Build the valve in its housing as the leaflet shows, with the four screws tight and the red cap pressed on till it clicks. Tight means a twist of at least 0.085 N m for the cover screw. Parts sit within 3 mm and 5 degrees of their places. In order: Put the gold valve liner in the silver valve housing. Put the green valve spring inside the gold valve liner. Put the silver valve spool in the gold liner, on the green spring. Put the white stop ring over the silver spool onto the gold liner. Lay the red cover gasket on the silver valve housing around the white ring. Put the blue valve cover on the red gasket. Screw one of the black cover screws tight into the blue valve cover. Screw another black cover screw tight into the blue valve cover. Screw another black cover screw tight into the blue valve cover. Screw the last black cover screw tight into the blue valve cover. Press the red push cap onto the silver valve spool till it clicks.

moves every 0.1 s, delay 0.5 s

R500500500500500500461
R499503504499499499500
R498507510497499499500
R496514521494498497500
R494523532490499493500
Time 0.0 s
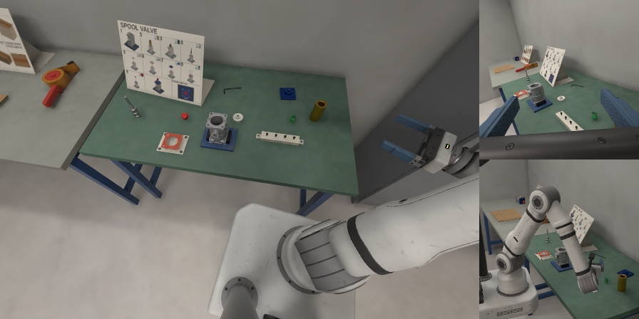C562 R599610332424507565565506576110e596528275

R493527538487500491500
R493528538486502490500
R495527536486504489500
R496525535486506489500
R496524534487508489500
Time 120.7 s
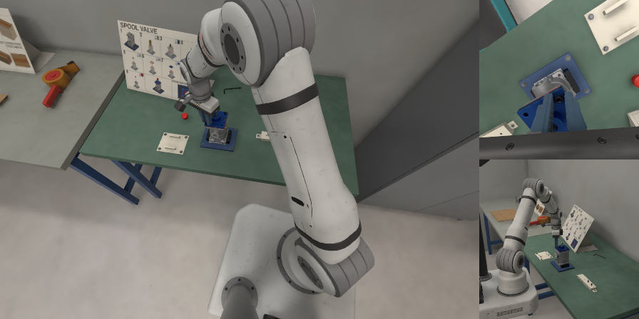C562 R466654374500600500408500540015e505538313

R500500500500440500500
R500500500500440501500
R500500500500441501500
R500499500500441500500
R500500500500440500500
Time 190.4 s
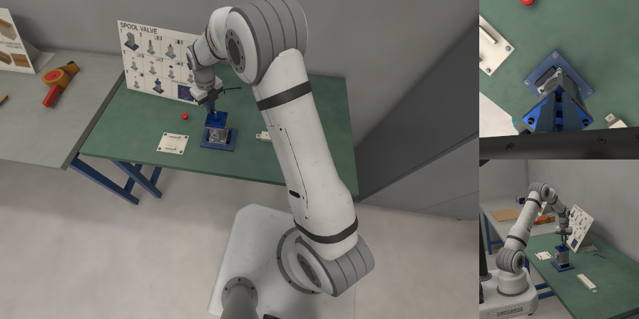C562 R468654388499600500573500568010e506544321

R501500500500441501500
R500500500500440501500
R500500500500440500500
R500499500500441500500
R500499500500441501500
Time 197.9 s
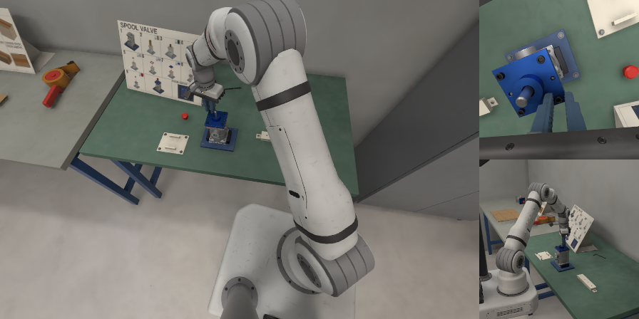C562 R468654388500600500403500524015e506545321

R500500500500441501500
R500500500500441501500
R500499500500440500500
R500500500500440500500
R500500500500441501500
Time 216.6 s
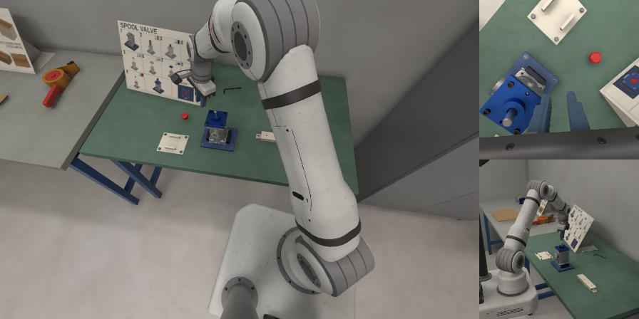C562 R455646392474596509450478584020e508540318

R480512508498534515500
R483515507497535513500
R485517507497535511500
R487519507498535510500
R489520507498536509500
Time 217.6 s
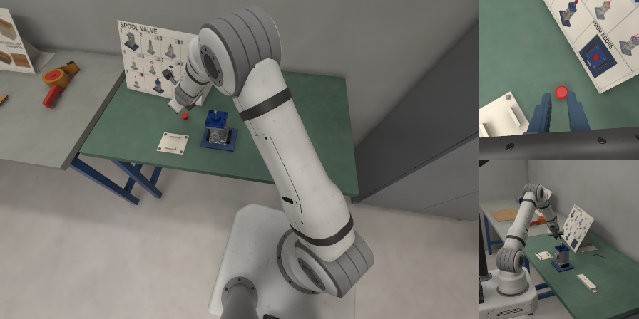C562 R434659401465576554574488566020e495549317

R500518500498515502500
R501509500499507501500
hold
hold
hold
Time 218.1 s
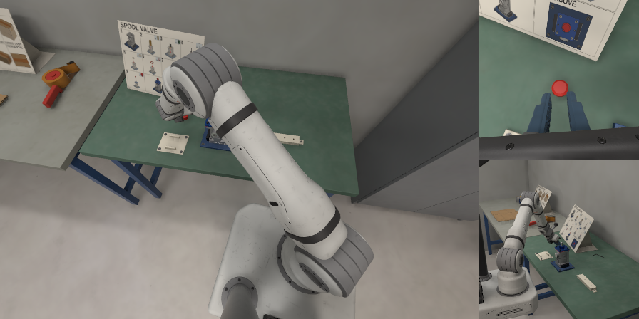C562 R432674402492579561599500513020e482563319

hold
R499503503500500500534
R498506506
R498509508
R499510509
R499510510
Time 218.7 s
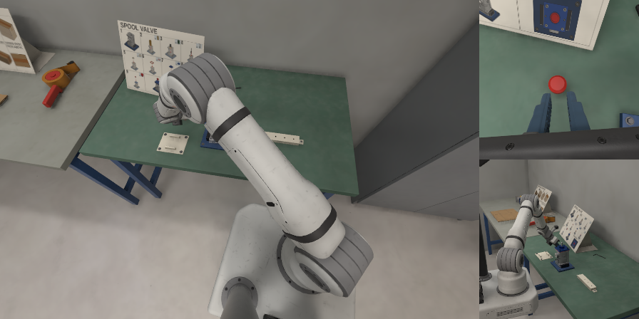C562 R432677402495579561600501507020e481565319

R499511509
R499511508
R499511508
R500510508
R500508507
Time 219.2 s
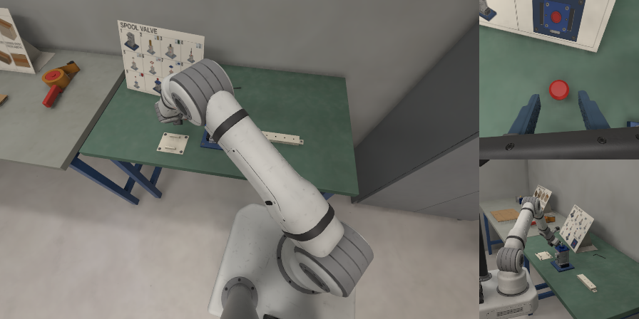C562 R431681407496579561600501506054e480571322

hold
R499501501
hold
R500500500
R500499500500500499460
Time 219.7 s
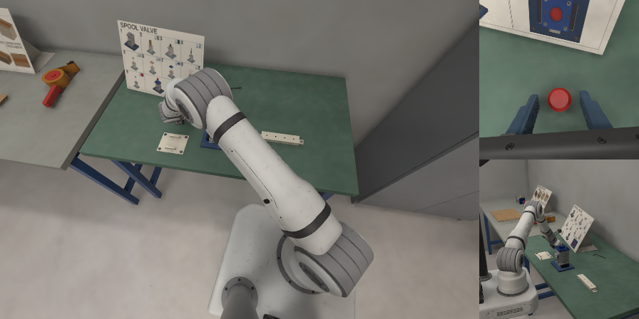C562 R431687411496579561600500507054e479577325

R500499500500500499460
R500500500500500500460
R501500500500500500460
R501500500500500500465
hold
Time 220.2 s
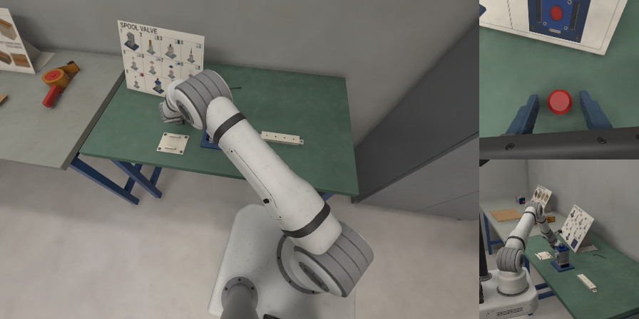C562 R431687411496579561600500506053e479578325

R500499500
R500492500
R500482499
R502467496
R506456493
R513452488
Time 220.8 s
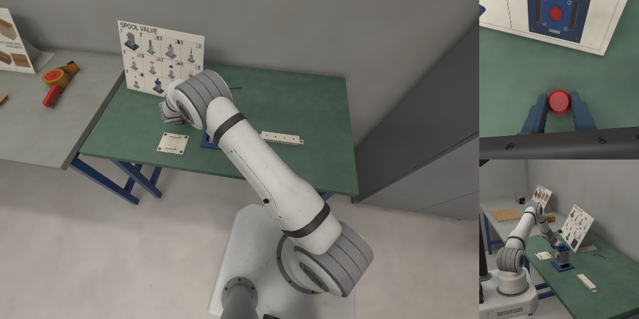C562 R431687411496579561600500506030e479578325

R518454483500501500500
R522458478
R525461475
R529464472499501500500
R531467471
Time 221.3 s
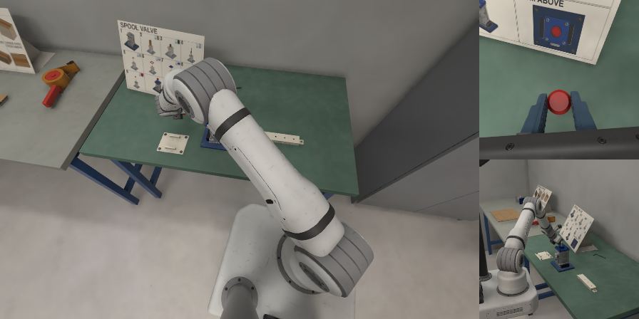C562 R433672409496579561600500507030e484562320

R532471469500502499500
R533474468
R534477466
R536479466499502500500
R537485466499503500500
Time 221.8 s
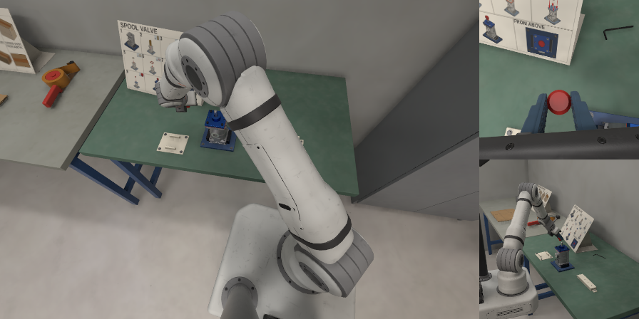C562 R446650396496579561600501506030e496539308

R534491467
R525500475500502499500
R515507486
R506507495
hold
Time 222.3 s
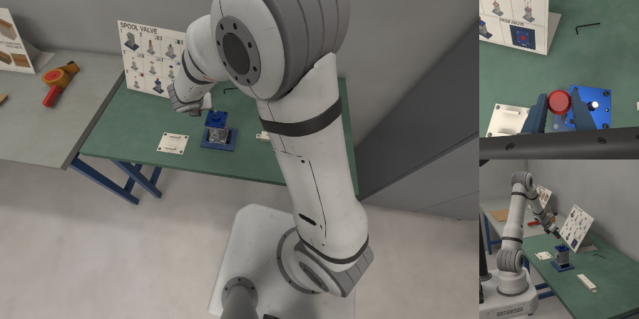C562 R463638380497579561600501503030e507526295

R500500499
hold
R500500501
R500500507
R500500515
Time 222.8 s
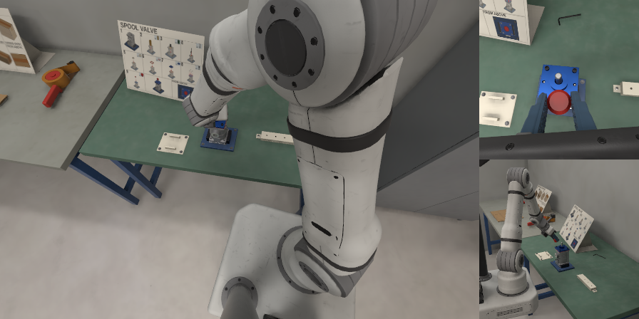C562 R474638369500579561600500501030e514521288

R500500523
R500501526
R500505520
R499508513
R499505506
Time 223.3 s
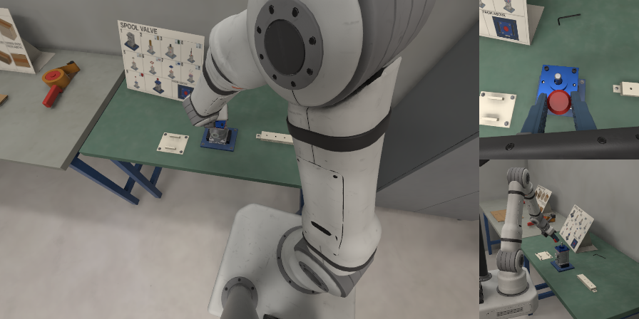C562 R474638371500579561600500501030e513521290

hold
hold
hold
hold
R500501500
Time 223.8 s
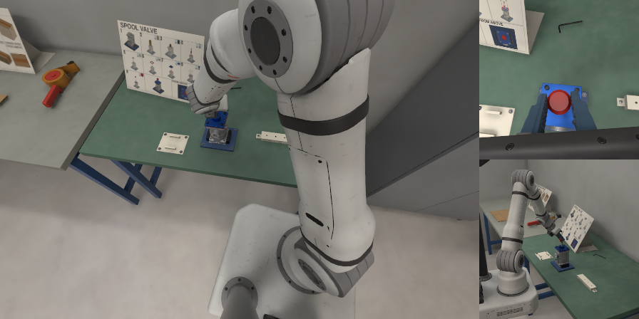C562 R474640381500579561600500500030e511525296

R500502500
R500503500
R500504500
R500505500
R500505500
R500506499
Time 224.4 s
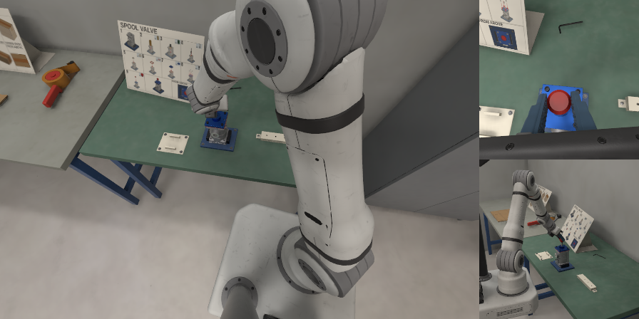C562 R474641381500579561600500500030e511525297

R500505499
R500504500
R500504500
R500506500
R500507499
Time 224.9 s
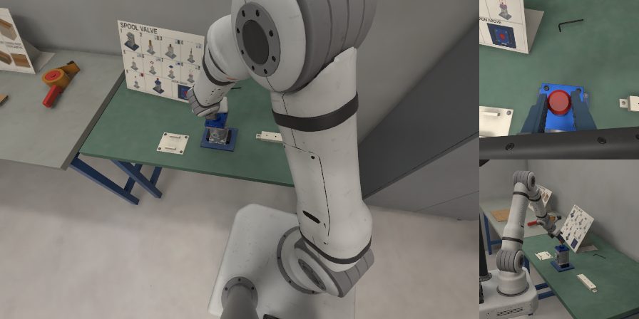C562 R474643381500579561600500500030e510526298

R500500501500500500500
R500500500499500500500
hold
hold
hold
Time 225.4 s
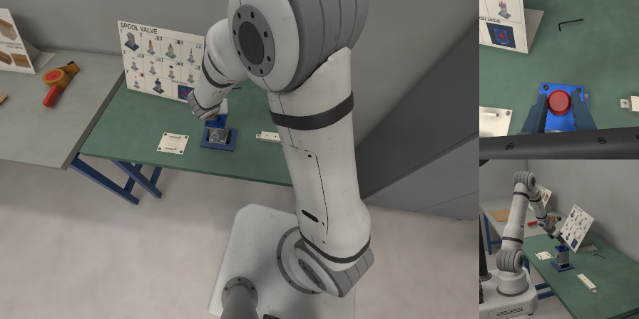C562 R474644381500578562600500500030e509527299

hold
R500500500500500500514
R500500499499500500513
hold
hold
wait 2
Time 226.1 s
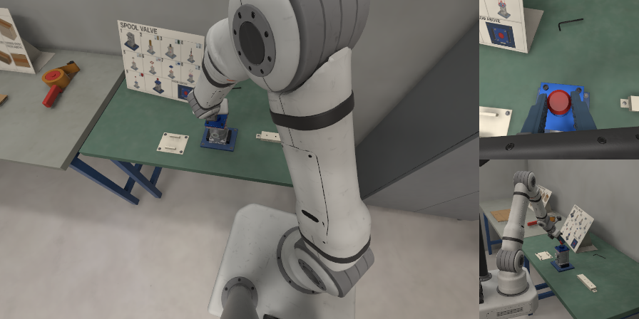C562 R474644381500579562600500500030e509527298

R500495497500500500527
R500488494
R500478489
R500471485
R501468482
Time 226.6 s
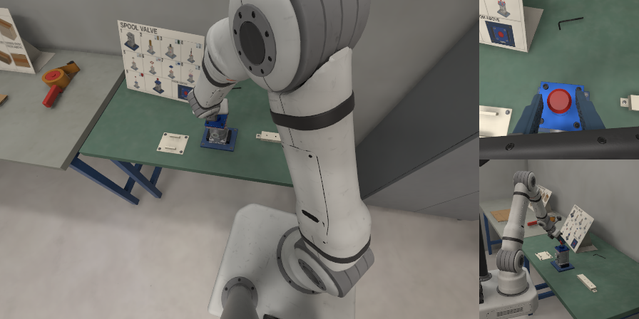C562 R474644381500579561600500500043e510527298

R501468481
R500469481
R500471482
R500477486
R500485491
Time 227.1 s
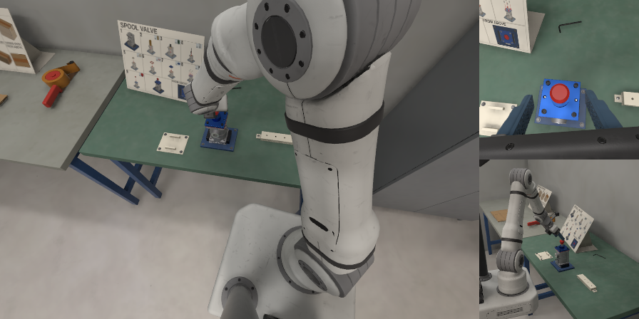C562 R474632375500579561600500501070e515520288

R500494496
hold
hold
hold
R500499500
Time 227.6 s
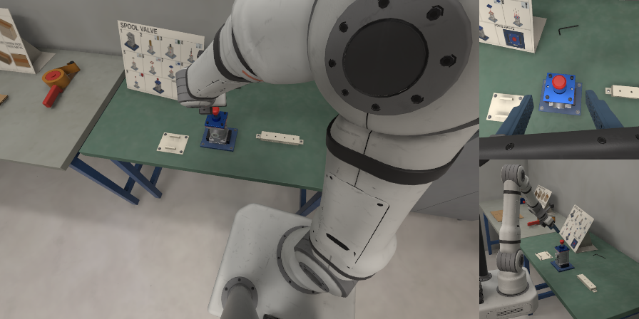C562 R474619366500579561600500500070e523515277

hold
hold
hold
hold
hold
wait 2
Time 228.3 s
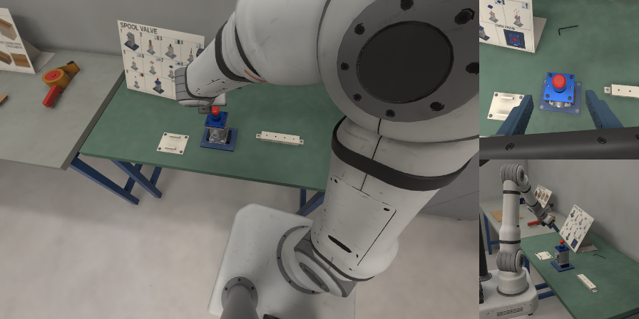C562 R474618366500579561600500501070e523515276

hold
hold
hold
hold
hold
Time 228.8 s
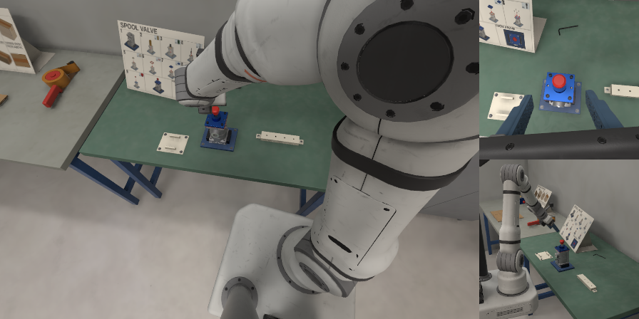C562 R474618366500579561600500501070e523515276

hold
hold
hold
hold
hold
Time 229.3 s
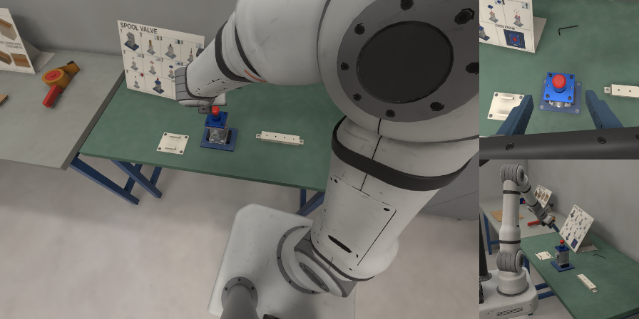C562 R474618366500579561600500501070e523515276

done
